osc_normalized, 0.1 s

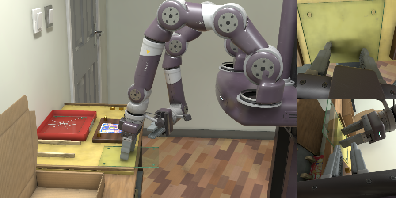R 381 -25 54, 47 87 -11, 11 6 99, 20. L 463 87 29, 18 -4 -98, -21 -98 0, 60. Base. Camera 358 1248 613, 3 -95 -32, -100 -4 1

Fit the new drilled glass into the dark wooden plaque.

[-0.001, 0.010, -0.049, 0.017, -0.042, 0.020, 0.57, 0.000, 0.000, 0.000, 0.000, 0.000, 0.000, -0.28, 0.000, 0.000, 0.000]
